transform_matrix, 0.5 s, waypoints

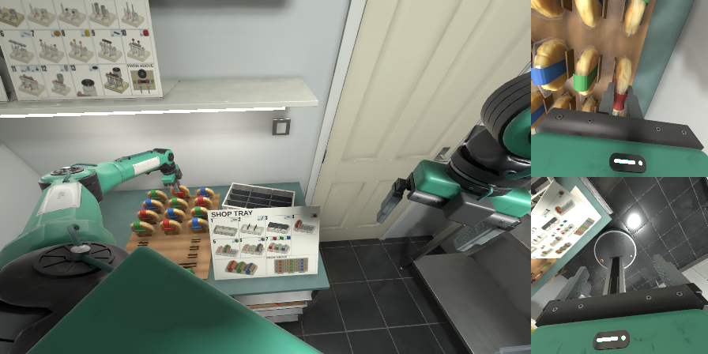R 403 -131 524, 0 0 -100, 0 -100 0, 110. L 515 742 112, 0 0 -100, 86 51 0, 17. Base. Head 26 43. Camera 130 39 808, 65 32 -68, 44 -90 0
right matrix: 1.000 -0.001 -0.002 0.403 -0.001 -1.000 -0.001 -0.131 -0.002 0.001 -1.000 0.524; gripper: 0.110
left matrix: -0.505 0.863 0.001 0.515 0.863 0.505 -0.002 0.742 -0.003 0.000 -1.000 0.112; gripper: 0.017
base: 0.000 0.000 0.000
head: 0.455 0.750

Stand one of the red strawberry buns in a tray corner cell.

right matrix: 1.000 -0.001 -0.003 0.403 -0.001 -1.000 0.000 -0.131 -0.003 0.000 -1.000 0.524
left matrix: -0.461 0.887 0.002 0.554 0.887 0.461 -0.002 0.694 -0.003 0.001 -1.000 0.189; gripper: 0.015
head: 0.453 0.749
